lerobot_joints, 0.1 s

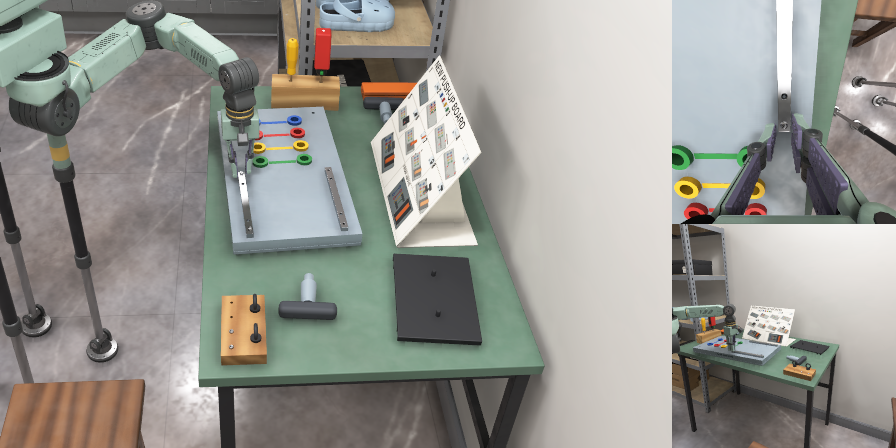R joints -91 97 83 118 81 93 27, 590 218 73, 0 1 -100, -83 -56 -1, 19. Torso joints 605. Base. Camera 1365 -1124 1197, -28 71 -64, 91 41 6
{"j1.pos": -90.6, "j2.pos": 97.3, "j3.pos": 82.6, "j4.pos": 118.5, "j5.pos": 80.6, "j6.pos": 93.1, "j7.pos": 27.3, "grip.pos": 16, "t1.pos": 605.4, "forward.pos": 0.0, "left.pos": 0.0, "turn_left.pos": 0.0}

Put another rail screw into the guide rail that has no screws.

{"j1.pos": -90.4, "j2.pos": 97.6, "j3.pos": 82.3, "j4.pos": 118.5, "j5.pos": 80.2, "j6.pos": 93.2, "j7.pos": 27.0, "grip.pos": 16, "t1.pos": 605.4, "forward.pos": 0.2, "left.pos": -0.1, "turn_left.pos": 0.0}
